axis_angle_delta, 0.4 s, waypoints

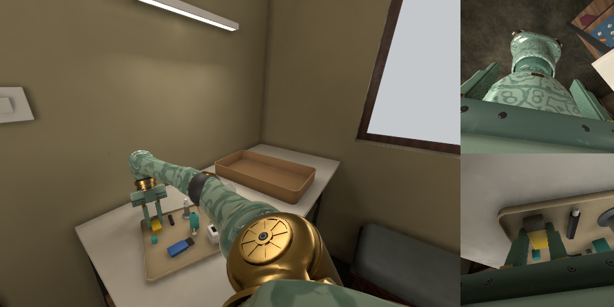R 501 -555 21, -26 29 -92, -74 -67 0, 27. L 325 35 235, -12 -1 -99, 0 -100 1, 110. Base. Head -81 21. Camera 157 -92 470, 15 -92 -36, -99 -16 0

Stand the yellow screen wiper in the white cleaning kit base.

right position: 0.0 0.0 1.0; rotation: -0.14 -0.99 -0.08 0.1; gripper: 1.7
left position: 0.0 0.0 0.0
base: 0.0 0.0 0.0
